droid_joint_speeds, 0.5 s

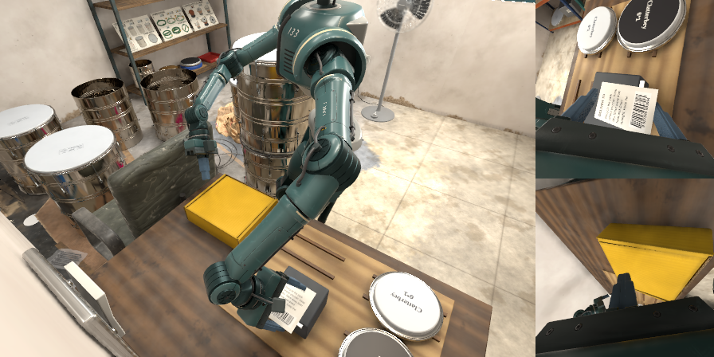R joints 65 1 -92 70 93 -43 88, 423 197 135, -9 68 -73, -53 -65 -54, 0. L joints 49 79 -87 58 -87 93 -70, 192 636 102, -64 -9 -76, 54 65 -53, 90. Torso joints 447. Base. Camera 241 933 763, -3 -75 -66, -100 6 -3

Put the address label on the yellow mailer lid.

[0.00, 0.00, 0.00, 0.00, 0.00, 0.00, 0.00, 1.00, 0.06, 0.09, 0.05, 0.09, -0.02, 0.09, 0.01, 0.46, 0.000, 0.000, 0.000, 0.000]
